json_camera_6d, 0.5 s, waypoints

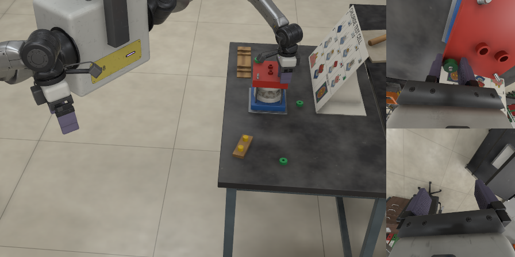R -302 -28 1308, 14 81 57, 45 46 -77, 94. L 339 -192 2094, 0 79 61, -6 -61 79, 35. Base. Camera 2088, 0 -79 -61
{"right": {"position": [-0.302, -0.028, 1.308], "rotation": [0.883, -0.363, 0.298, 0.448, 0.461, -0.766], "gripper": 0.094}, "left": {"position": [0.339, -0.192, 2.094], "rotation": [-0.998, 0.039, -0.051, -0.064, -0.611, 0.789], "gripper": 0.035}, "base": [0.000, 0.000, 0.000]}

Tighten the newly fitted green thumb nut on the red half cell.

{"right": {"position": [-0.302, -0.027, 1.308], "rotation": [0.883, -0.363, 0.298, 0.448, 0.462, -0.765], "gripper": 0.094}, "left": {"position": [0.339, -0.215, 2.083], "rotation": [-0.998, 0.035, -0.049, -0.060, -0.611, 0.789], "gripper": 0.044}, "base": [0.000, 0.000, 0.000]}
